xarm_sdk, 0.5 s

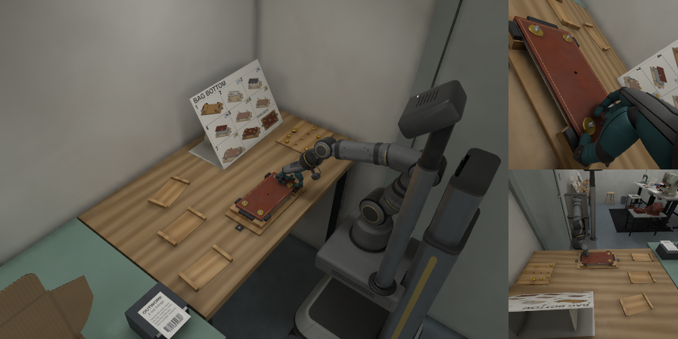R 358 99 38, 0 0 -100, 95 33 0, 20, tips 14 17 91, 14 62 92, 6 37 59. Base. Camera -179 1008 1006, 46 -60 -65, -79 -62 1
arm.set_servo_cartesian([358.3, 98.8, 38.3, -180.0, 0.0, 109.0])
arm.set_gripper_position(209)
arm.move_thumb(14.1, 16.8, 90.8)
arm.move_index(13.8, 61.6, 91.6)
arm.move_middle(5.7, 36.9, 58.8)
base.move(0.0, 0.0, 0.0)

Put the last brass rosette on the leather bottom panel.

arm.set_servo_cartesian([363.4, 85.0, 59.5, -180.0, 0.0, 107.5])
arm.set_gripper_position(217)
arm.move_thumb(14.0, 16.3, 90.6)
arm.move_index(13.6, 62.2, 91.6)
arm.move_middle(5.7, 36.9, 62.1)
